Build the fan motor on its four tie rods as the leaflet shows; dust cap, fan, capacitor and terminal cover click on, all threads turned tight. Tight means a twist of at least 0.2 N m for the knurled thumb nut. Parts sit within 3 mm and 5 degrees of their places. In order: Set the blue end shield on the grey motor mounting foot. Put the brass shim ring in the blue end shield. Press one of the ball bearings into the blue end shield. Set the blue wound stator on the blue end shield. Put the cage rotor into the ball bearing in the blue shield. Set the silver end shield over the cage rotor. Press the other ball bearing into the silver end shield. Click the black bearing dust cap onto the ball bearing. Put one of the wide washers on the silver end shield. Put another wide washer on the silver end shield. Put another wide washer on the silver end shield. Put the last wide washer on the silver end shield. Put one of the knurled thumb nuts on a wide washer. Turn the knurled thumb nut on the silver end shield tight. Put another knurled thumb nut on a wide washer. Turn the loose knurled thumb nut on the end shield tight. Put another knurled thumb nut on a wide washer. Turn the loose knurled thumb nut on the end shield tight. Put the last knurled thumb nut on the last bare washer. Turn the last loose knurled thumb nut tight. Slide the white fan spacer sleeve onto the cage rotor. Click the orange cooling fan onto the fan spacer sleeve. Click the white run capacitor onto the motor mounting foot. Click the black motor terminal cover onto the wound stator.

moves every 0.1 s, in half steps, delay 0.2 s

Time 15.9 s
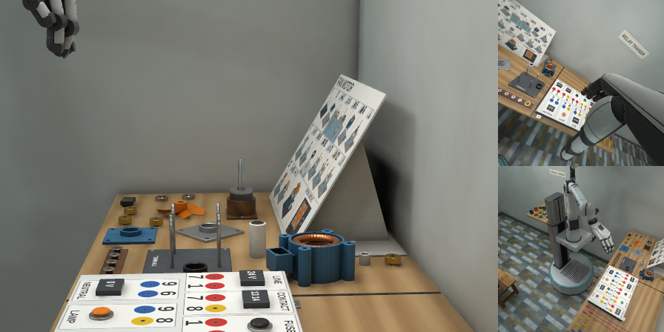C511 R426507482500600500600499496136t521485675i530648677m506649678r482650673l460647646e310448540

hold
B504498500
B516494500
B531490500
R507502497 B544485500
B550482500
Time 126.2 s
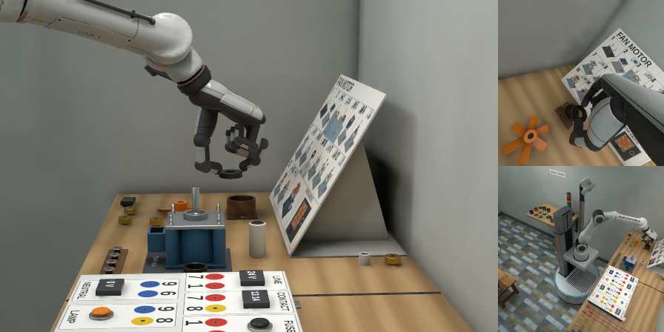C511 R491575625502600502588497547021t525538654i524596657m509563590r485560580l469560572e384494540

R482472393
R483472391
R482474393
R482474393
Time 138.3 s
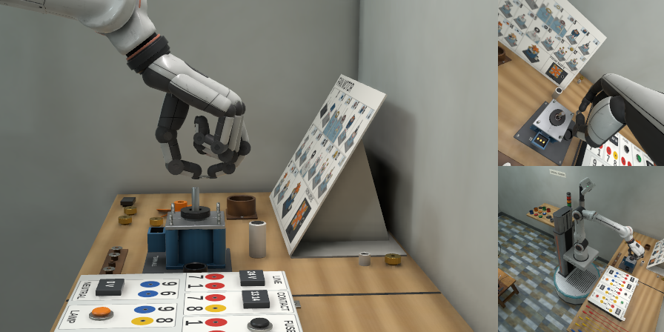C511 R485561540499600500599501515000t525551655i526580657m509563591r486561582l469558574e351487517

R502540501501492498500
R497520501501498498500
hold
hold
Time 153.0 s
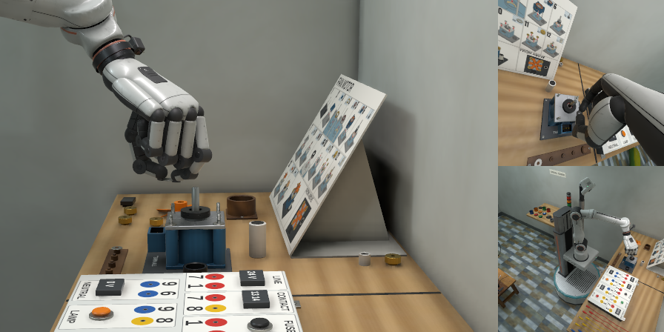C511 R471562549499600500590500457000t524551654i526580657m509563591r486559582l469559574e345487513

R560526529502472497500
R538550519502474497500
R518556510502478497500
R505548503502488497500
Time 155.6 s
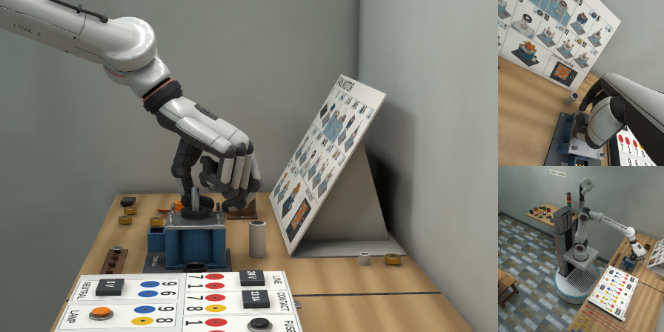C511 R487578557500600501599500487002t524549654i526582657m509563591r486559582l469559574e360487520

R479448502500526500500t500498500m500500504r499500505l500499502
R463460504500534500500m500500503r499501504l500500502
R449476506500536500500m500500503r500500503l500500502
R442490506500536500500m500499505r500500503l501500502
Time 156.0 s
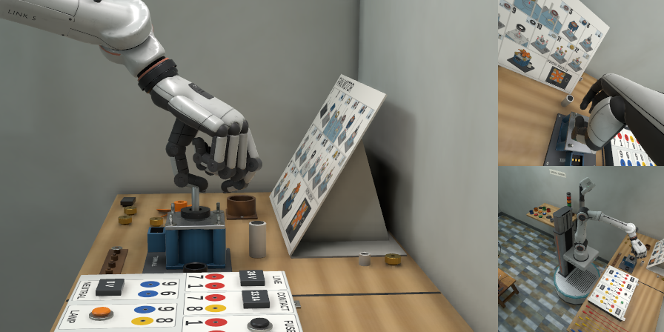C511 R485570557501600501598500481008t524545654i525588656m509562600r486558588l469557578e358486519

R441498508499534502500m500500503l501500502
R439504507498534503500i500499500m499501502r500499502l501500502
R439510507499536504500l500500502
R441514508501536503500l500500502
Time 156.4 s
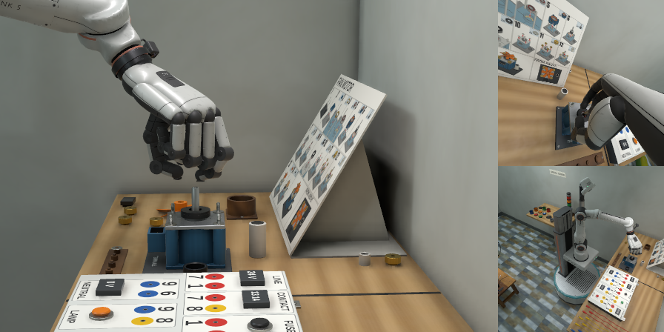C511 R475565559502600502590499456009t524545654i525589656m509561604r486558592l469556581e353486516

R442516506501536503500m500500501l500499502
R442520506499536504500
R445524506499536504500l501499501
R449530506498536503500
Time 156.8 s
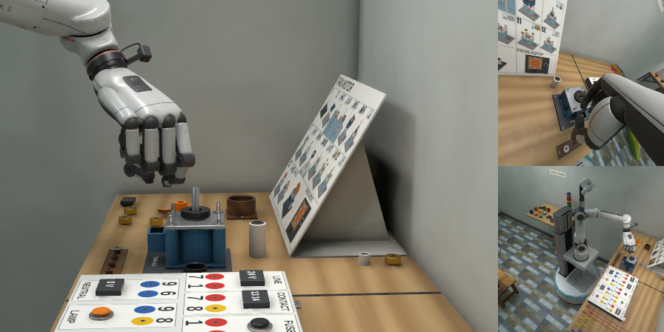C511 R462567561502600502575500434010t524545654i525589656m509562605r486557594l469556583e352487515

R453538504499534502500
R461546504501534503500
R466550503501536503500
R476552503499536504500
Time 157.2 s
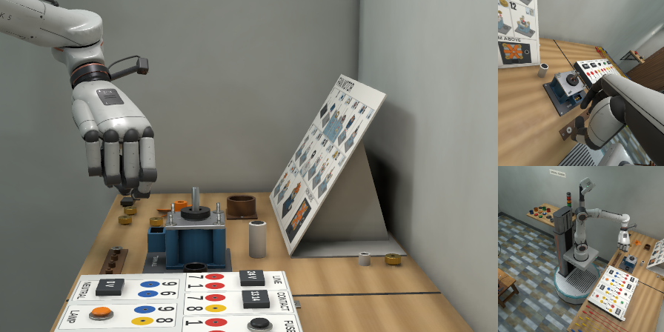C511 R450574562502600501552500415009t524545654i525589656m509561605r486557594l470555585e355486517

R486552500501532503500
R494544498501522503500
R497534498501514503500
R498516499
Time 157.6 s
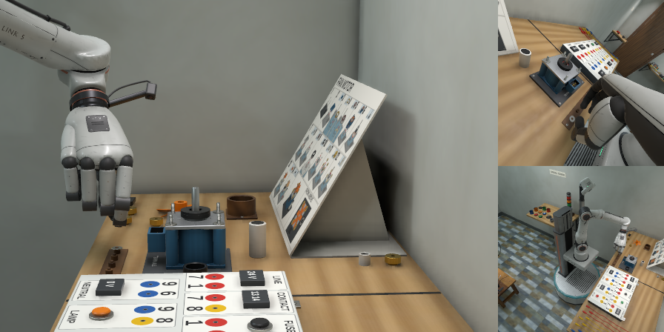C511 R445584563501600501531500405009t524545654i525589656m509561605r486557594l470555585e361487523

hold
hold
hold
hold
R499510497
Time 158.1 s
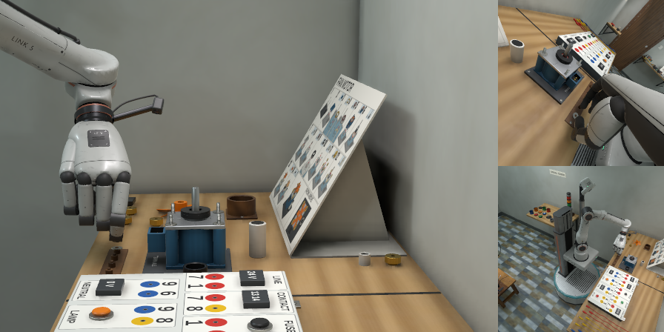C511 R444590563500600501522501402009t524545654i525589656m509561605r486557594l470555585e364487526

R499522497
R498526499
R498520499499502497500
R498510499
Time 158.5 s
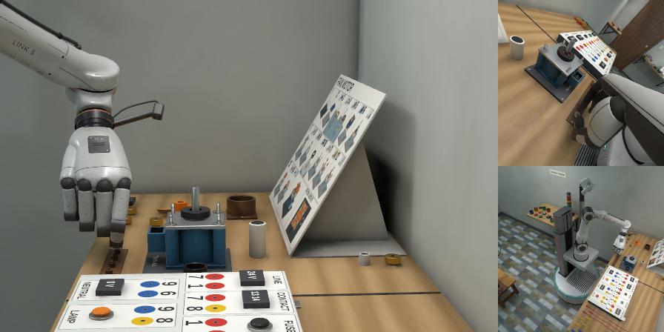C511 R444593563500600501522501403009t524545654i525589656m509561605r486557594l470555585e364487527

hold
hold
Rt500504500i500496500
hold
Rt500504500i500495500
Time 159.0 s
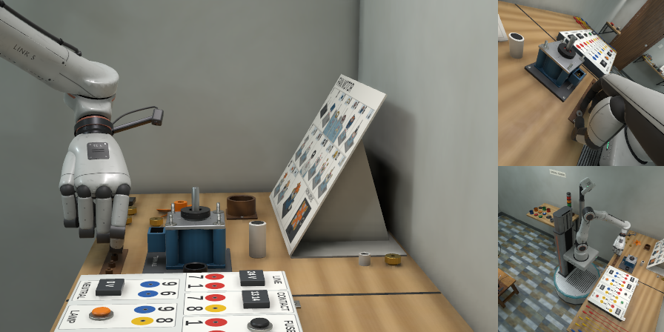C511 R444595563501600500521500402009t524545654i525589656m509561605r486557594l470555585e365487528

Rt500503500i500495500
hold
Rt500502500i500495500
Rt500503500i500495500
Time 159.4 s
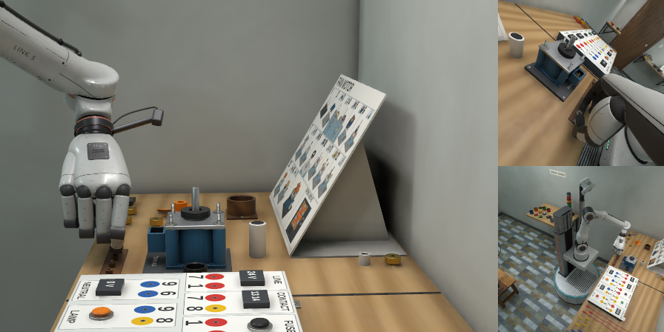C511 R444595563501600501521500402002t524550654i525584657m509561605r486557594l470555585e365488528

Rt500499500i500499500
Rt501501499i501498498m500500499r500500499l500500499
Rt501502498i501497497m500500495r500500496l501500496
hold
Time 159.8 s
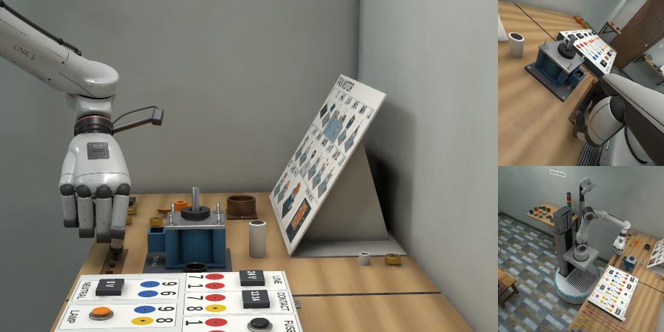C511 R444595563501600501521500402000t524551655i526581657m509561605r486557594l470555585e365487527

R499496497t500503499i500497499m500500495r500500496l501501496
R499488497m500500496r500500496l501501496
R500480500500502500500m500500496r500500496
R507464497500506500500m500500496r500501496l500501497
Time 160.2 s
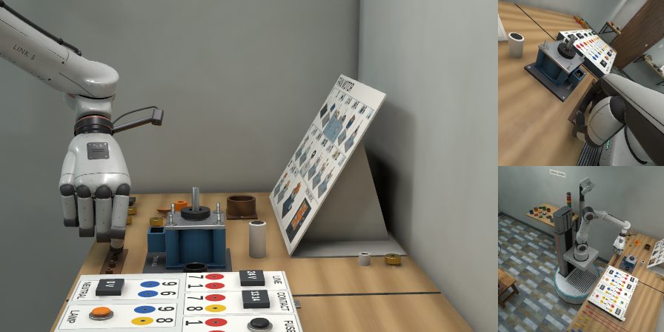C511 R444595563501600501521500402000t524551654i526580656m509562599r486557589l470556580e365487527

R515446493500514500500m500500496r500501496l500501497
R531430490500520500500
R554424486500526500500m500501497r499502498l500501498
R571428481500528500500
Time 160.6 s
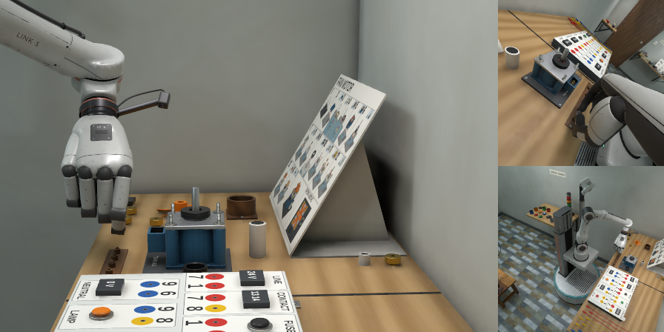C511 R446585562501600501514501401000t524551654i526580656m509562594r486557584l470557575e365487527

R578438479500526500500
R571456481500524500500m500501500r500502499
R556478486500518500500
R537500489500512500500
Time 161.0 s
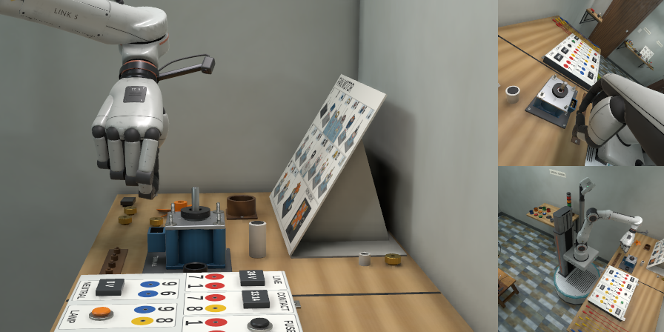C511 R459572559501600501497501400000t524551654i526580656m509563591r486559582l469558574e373489531

R515518493
R502520497
R499510497
hold
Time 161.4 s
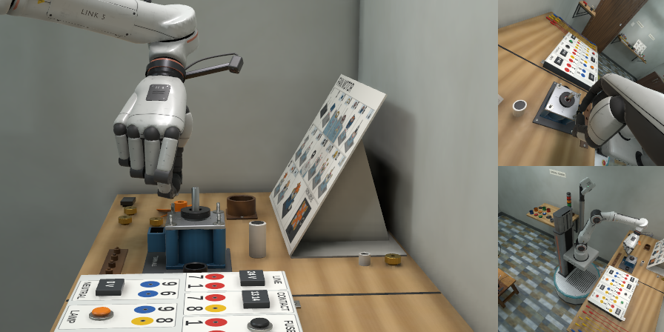C511 R468571557500600501487501401000t524551654i526580656m509563591r486560582l469558574e381492534

hold
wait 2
R498504499498502499500
R498510499
R499512497
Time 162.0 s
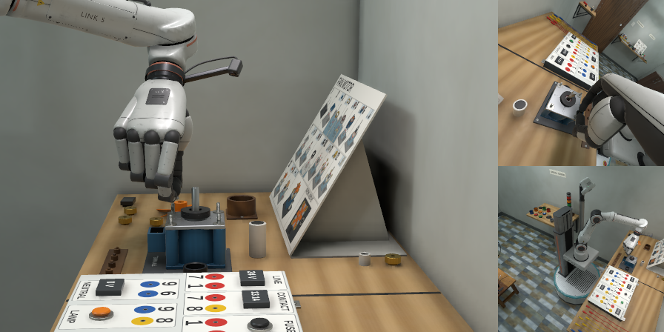C511 R468573557501600501487501401000t524551654i526580656m509563591r486560582l469558574e381492534

R498508496
R498504496
hold
hold
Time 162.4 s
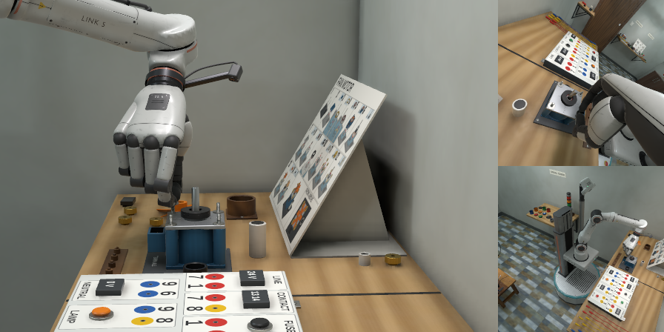C511 R468575557501600500487500401000t524551654i526580656m509563591r486560582l469558574e382492535

R498498499
R498500499t501504499l500500501
R498508499m500499503r500499502l501500502
R499514497t501503499m500499502
R499512497t500501500i500499500m500501500r500500499l501500500
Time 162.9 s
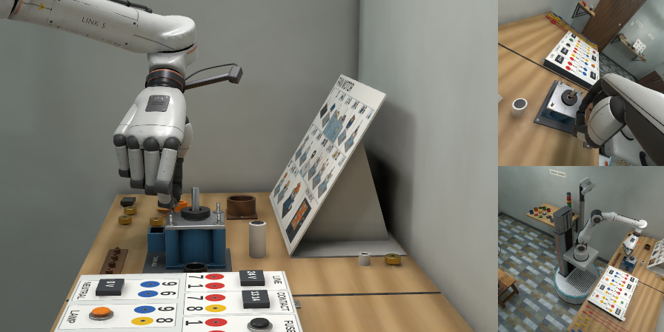C511 R468576557501600500487500401000t524551654i526580656m509563592r486560582l469558574e382492535

Rt500499500i500501500m500501498l500500498
Rt500498500
R498496499t500497500i500502500
R498478499t500496500i499505500m500499502r500500502l500499502
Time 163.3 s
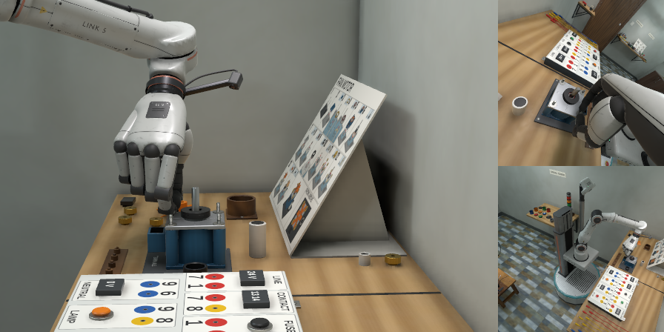C511 R468578557501600500487500401000t524551655i526581657m509564592r486560582l469558574e382492535

R497460501t500499500i499503500m500499507r500497504l500500504
R494450513500496500500t500494500i499507500m500499510r500496505l500499504
R489458529499494502500t500494500i499507500m500499508r500497505l502497505
R485476557500490500500m500499505r500500503l501497505
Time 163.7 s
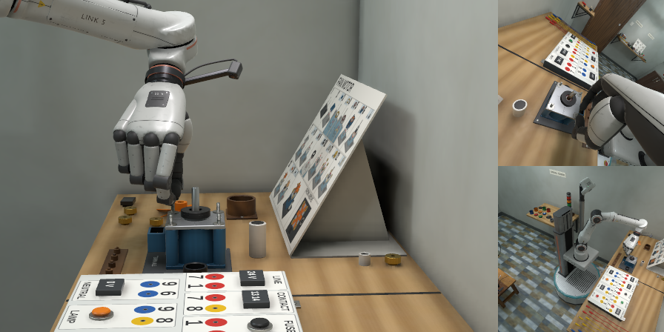C511 R468572558501600500487500401005t524547654i525585657m509562597r486558585l469558577e381492535

R481500580500488500500m500500503r500500503
R477518593500488500500t500499500m500501503r500500503l500500502
R475528592500488500500r500500503l501501502
R475534592502488501500
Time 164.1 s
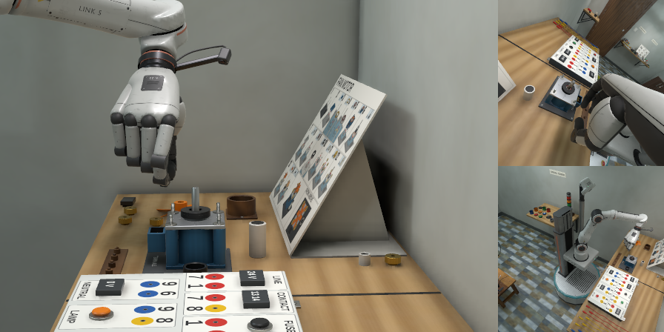C511 R464569572501600500495500400014t524541654i524592657m509561604r486556590l469554582e381493538

R475538592502488501500r500501502l500501502
R478542592503488499500l500500501
R476544591503486499500
R477544582503486499500
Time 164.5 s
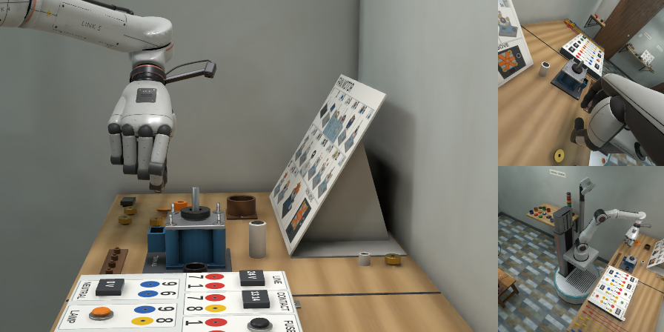C511 R459577592501600499503499400015t524541654i524592657m509562605r486557593l470556584e384497548

R482544568504490501500
R489540541504494501500
R496530517503496499500
R499516502
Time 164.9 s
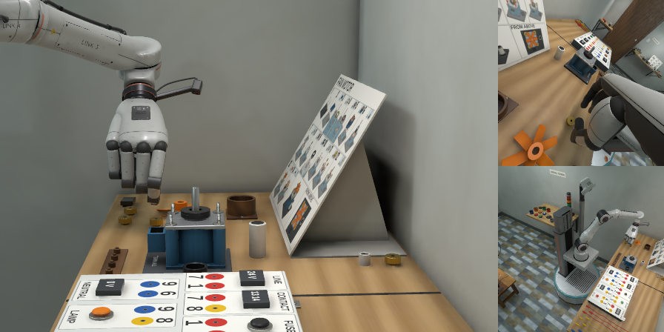C511 R455585607501600499511499401015t524541654i524592657m509562605r486557593l470555585e386502558

hold
hold
hold
hold
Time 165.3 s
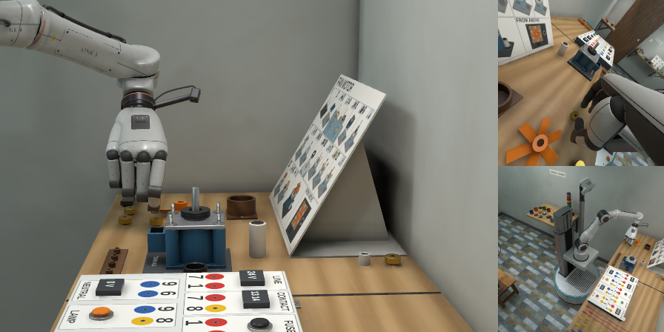C511 R455590610501600500513500401015t524541654i524592657m509562605r486557593l470555585e386503560

R501510498
R502522497502498501500
R502524497
R499518497
R498510499
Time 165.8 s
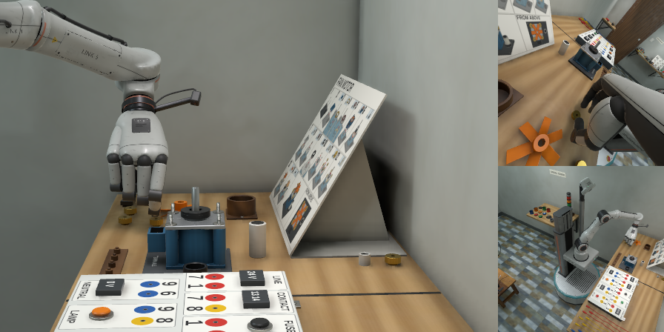C511 R455592610501600501513500401015t524541654i524592657m509562605r486557593l470555585e386503560

hold
hold
Rt500503500i500497500
Rt501505500i501495500
Ri501495500
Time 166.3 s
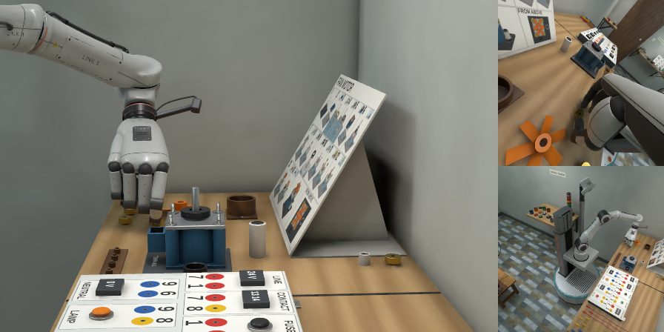C511 R455595609500600501514501401015t524541654i524592657m509562605r486557593l470555585e387504560

Ri501495500
Rt500502500i501495500
Ri500495500
Rt500499500i500498500
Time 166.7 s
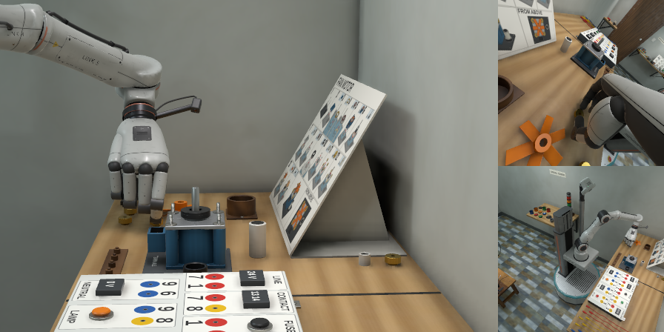C511 R455595609500600501514501401007t525546654i525587657m509562605r486557593l470555585e387504560

Rt500502499i500497498m500500499l500500499
Rt500506497i501494496m500499495r500500496l501501497
Rt500509496i501492495l501501496
Rm500500495r500500496l501501496
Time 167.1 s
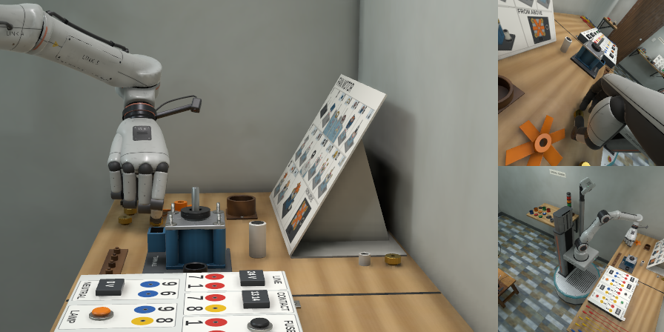C511 R455595609501600501514501401006t525546655i526584657m509562605r486557593l470555584e387504560

R499496497t500508497i501492497m500500495r500500496l501501496
R499490497t500506498i501495498r500500496
R499478497t500505498m500500496r499501496l500501497
R501466491m500500496r499501496l500500497
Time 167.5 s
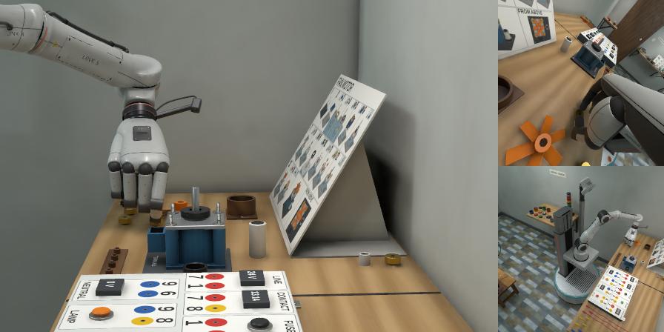C511 R455595609500600501514501401006t525546655i525584657m509562599r486557588l470557580e387504560

R506456470m500500496r500501496l500501497
R510450446m500501497r500501497l500501497
R515448425m500502498r500502498
R519448413t500506497i501494497m500502498l500501499
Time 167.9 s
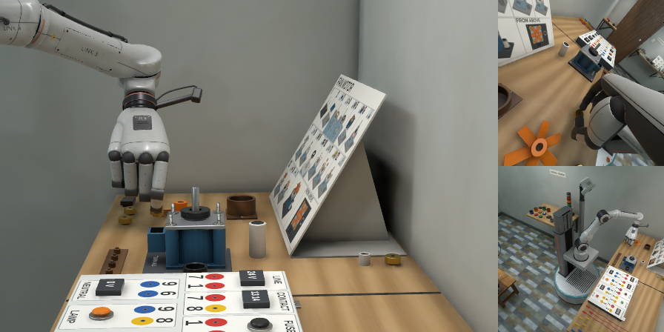C511 R456588607501600501514501401006t525546655i525584657m509562593r486558583l470558575e386502557

R519450409t500507497i501493497m500501498r499502499l500501499
R521452407t500508497r499502499
R522456406t501509496i502492496
R522458406t501510496i502491496r500501499
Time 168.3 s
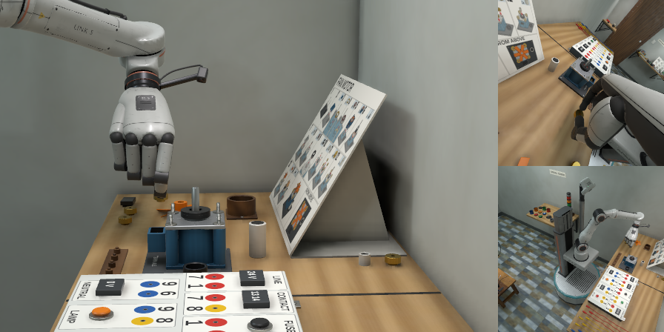C511 R460578589501600502514502401007t525546655i525584657m509564590r486560580l469559573e381495545

R520462404
R518468410i501490495
R517480427t500509496
R513494443
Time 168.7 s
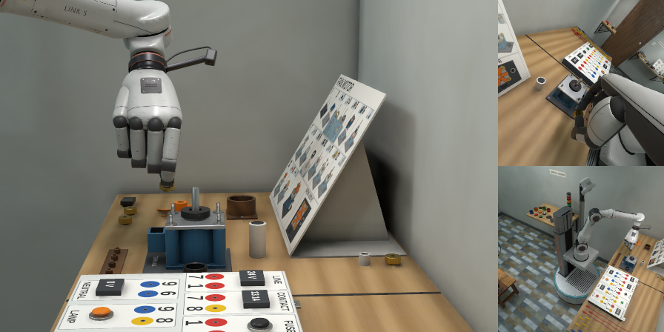C511 R465569569500600502514502401006t525546655i526584657m509564589r486561580l469560572e376491535

R507510469
R501520488
R498516499t500508497i501492496
Rt500505497i501494497m500500499
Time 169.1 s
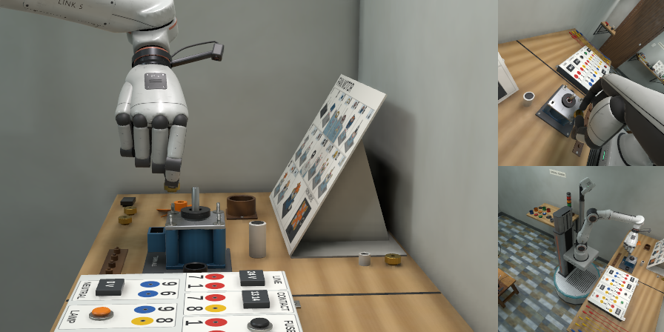C511 R468567557500600502514502401006t525546655i525584657m509564589r486561580l469560572e374489530

Rt500504498i501495498
R499498497m500500501
hold
Rr500500501
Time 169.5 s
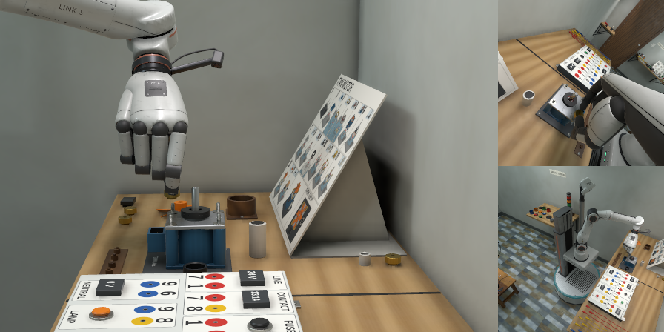C511 R468569557501600501514501401006t525546655i525584657m509564589r486561580l469560572e374489531

hold
hold
R499506497
R499512497500502500500
R499516497
